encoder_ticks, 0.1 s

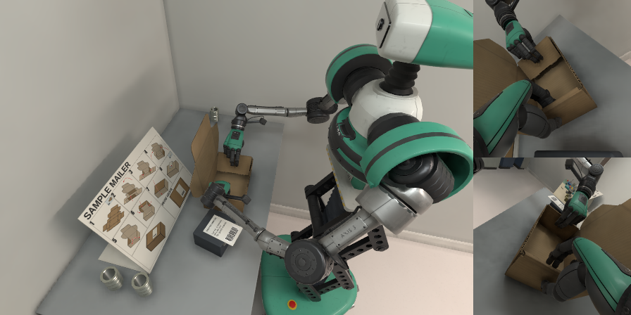R joints 3 32 -4 94 79 -80 -75, 391 -222 64, 3 18 -98, 21 96 19, 29, tips 15 22 124, 23 66 125, 6 67 124, -10 41 63, -21 39 56. L joints 41 24 -60 78 81 -62 -63, 429 -9 53, 1 -7 -100, 10 99 -7, 5, tips 16 -33 124, 23 -53 123, 6 -53 123, -10 -44 55, -22 -42 51. Torso joints 411. Base. Camera 370 601 878, 2 -72 -69, -100 -4 2
2078,2416,2006,3116,2942,1136,1192,29,15,22,124,23,66,125,6,67,124,-10,41,63,-21,39,56,2516,2319,1369,2938,2970,1344,1335,5,16,-33,124,23,-53,123,6,-53,123,-10,-44,55,-22,-42,51,411,0,0,2048

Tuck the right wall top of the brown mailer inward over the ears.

2092,2422,1987,3115,2917,1133,1208,23,15,27,124,23,64,125,6,65,124,-10,40,63,-21,39,56,2511,2307,1368,2907,2979,1345,1319,0,18,-55,117,22,-50,122,6,-50,121,-10,-43,56,-22,-42,51,410,0,0,2048
